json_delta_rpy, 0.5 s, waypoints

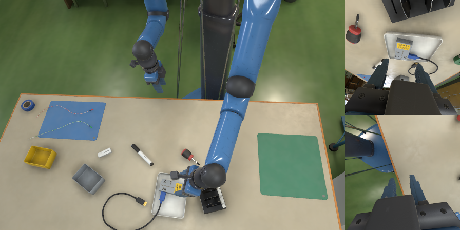R 282 -103 152, -3 17 -98, 97 24 1, 34. L 624 157 110, 11 -49 -86, 98 21 1, 64. Base. Camera 830 332 1100, -40 -30 -87, -44 89 -10

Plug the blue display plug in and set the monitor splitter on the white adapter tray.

{"right": {"position": {"x": 0.0, "y": 0.0, "z": -0.7}}, "left": {"position": {"x": 0.0, "y": 0.0, "z": 6.0}, "rotation": {"roll": -0.2, "pitch": -0.3, "yaw": 0.2}}, "base": {"forward": 0.3, "left": 0.0, "turn_left": 0.0}}
